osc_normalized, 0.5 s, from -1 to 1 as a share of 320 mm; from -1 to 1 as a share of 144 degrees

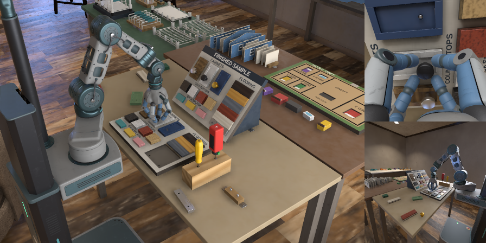R 460 123 54, 0 0 -100, -61 79 0, 37, tips 0 -28 157, 28 0 157, 0 28 157, -28 0 158. Base. Camera -379 -1206 1137, 48 66 -58, 80 -60 -1

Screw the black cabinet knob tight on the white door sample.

[0.001, 0.001, -0.001, -0.001, 0.000, 0.166, 0.53, 0.000, 0.000, 0.000, 0.000, 0.000, 0.000, 0.000, 0.000, 0.000, 0.000, 0.000, 0.000, 0.000, 0.000, 0.000]
